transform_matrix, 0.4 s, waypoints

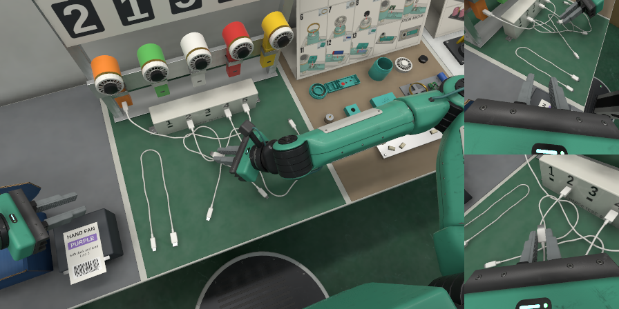R 514 0 78, 50 57 -65, 75 -66 0, 15. L 472 324 180, 25 -72 -65, -94 -34 1, 27. Base. Camera 253 84 766, 34 -15 -93, -34 -94 3
right matrix: 0.427 0.754 0.499 0.514 0.490 -0.657 0.573 0.000 0.760 0.000 -0.650 0.078; gripper: 0.015
left matrix: 0.226 -0.941 0.253 0.472 -0.605 -0.339 -0.721 0.324 0.764 0.010 -0.646 0.180; gripper: 0.027
base: 0.000 0.000 0.000

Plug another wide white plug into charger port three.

right matrix: 0.600 0.387 0.700 0.556 0.254 -0.922 0.292 -0.006 0.759 0.003 -0.652 0.077; gripper: 0.000
left matrix: 0.225 -0.941 0.253 0.472 -0.605 -0.339 -0.721 0.324 0.764 0.009 -0.646 0.180
